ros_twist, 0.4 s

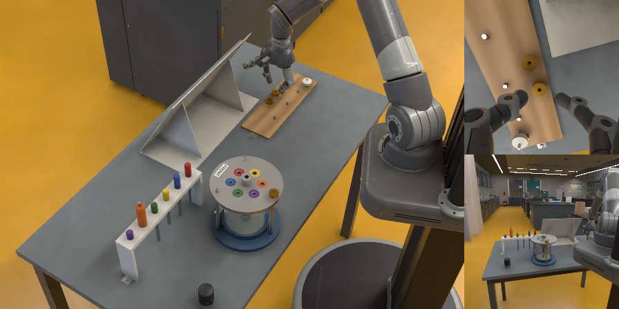R 459 -433 61, 3 -3 -100, 77 -63 4, 40, tips 0 -32 176, 30 122 159, 0 31 178, -30 123 158. Base. Camera 291 1197 1431, 13 -67 -73, -98 -19 0

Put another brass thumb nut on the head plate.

twist: {linear: {x: -0.003, y: 0.002, z: -0.064}, angular: {x: 0.00, y: 0.00, z: 0.00}}
gripper: {position: 0.040}
thumb: {thumb_x: 0.000, thumb_y: 0.000, thumb_z: 0.000}
index: {index_x: 0.000, index_y: 0.000, index_z: 0.000}
middle: {middle_x: 0.000, middle_y: 0.000, middle_z: 0.000}
ring: {ring_x: 0.000, ring_y: 0.000, ring_z: 0.000}
cmd_vel: {linear: {x: 0.000, y: 0.000}, angular: {z: 0.000}}
